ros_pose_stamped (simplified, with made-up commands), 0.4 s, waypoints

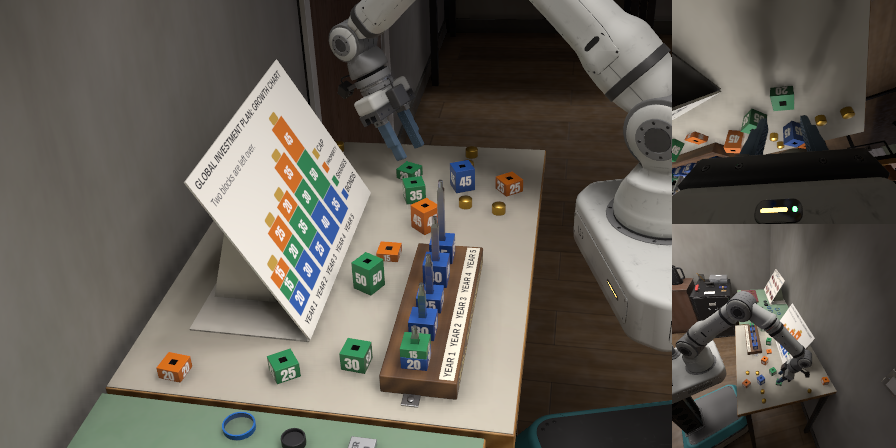R 414 -318 63, -37 34 -87, -68 -73 0, 46. Base. Camera 594 1162 861, -2 -84 -54, -99 8 -8
pose: {position: {x: 0.4140, y: -0.3181, z: 0.0627}, orientation: {x: -0.899, y: 0.354, z: 0.241, w: 0.095}}
gripper: {position: 0.0464}
base: {forward: 0.0000, left: 0.0000, turn_left: 0.000}

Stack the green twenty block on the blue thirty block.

pose: {position: {x: 0.4136, y: -0.3184, z: 0.0198}, orientation: {x: -0.899, y: 0.354, z: 0.241, w: 0.095}}
base: {forward: 0.0002, left: 0.0000, turn_left: 0.000}
